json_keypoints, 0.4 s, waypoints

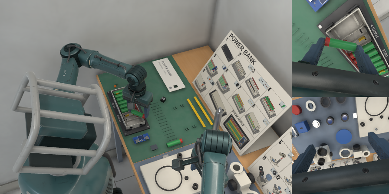R 376 -178 270, 0 0 -100, 0 100 0, 110. L 347 287 63, 1 0 -100, -66 75 -1, 64. Base. Camera 85 -511 1125, 23 61 -76, 93 -36 -1
{"right": {"points": [376.4, -178.5, 390.2, 376.4, -243.4, 270.1, 376.4, -113.4, 270.2]}, "left": {"points": [346.2, 287.1, 182.9, 319.4, 318.1, 62.6, 374.6, 255.0, 63.2]}, "base": [0.0, 0.0, 0.000]}

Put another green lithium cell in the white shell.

{"left": {"points": [324.9, 318.1, 180.8, 288.3, 322.6, 60.6, 362.5, 313.3, 60.9]}, "base": [-0.1, 0.0, 0.000]}
